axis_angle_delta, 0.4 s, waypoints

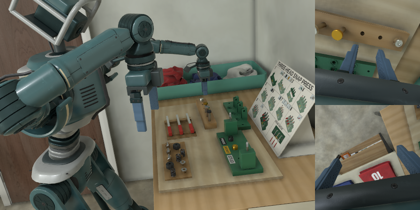R 383 -260 411, 0 0 -100, 0 100 0, 110. L 412 606 129, 0 -1 -100, -26 97 -1, 37. Base. Camera 610 -943 735, -26 88 -39, 97 23 -12

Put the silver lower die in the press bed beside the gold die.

right position: 0.0 0.0 0.0
left position: -2.9 7.1 -2.4; rotation: 0.81 -0.59 0.03 0.6
base: -0.1 0.0 0.0
